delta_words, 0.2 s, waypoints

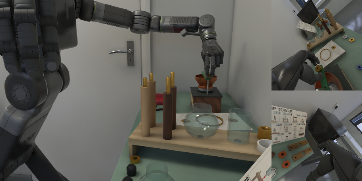R -110 29 278, 0 100 0, 36 0 -93, 96, tips 15 -12 123, 21 106 124, 4 106 125, -13 107 122, -28 104 102. L 295 191 944, 4 100 -4, 8 4 100, 31, tips 15 -24 124, 24 -69 125, 6 -70 125, -10 -40 65, -21 -38 58. Base. Camera 377, -1 26 96, 100 3 0

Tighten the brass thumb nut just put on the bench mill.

R right 0 L right 1 near 1 ccw 5 open 1t500500500i500500500m500500500r500500501l500499501 B500500500
